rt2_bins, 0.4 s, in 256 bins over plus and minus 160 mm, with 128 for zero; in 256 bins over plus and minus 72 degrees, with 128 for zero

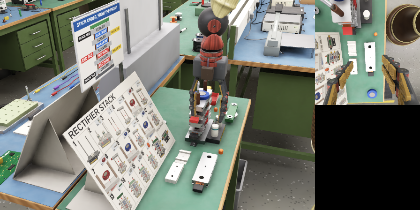R 540 -18 199, 1 0 -100, -94 33 0, 73. Camera 665 861 703, 3 -88 -48, -100 -2 -2

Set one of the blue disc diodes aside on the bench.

0 126 59 178 128 128 128 113
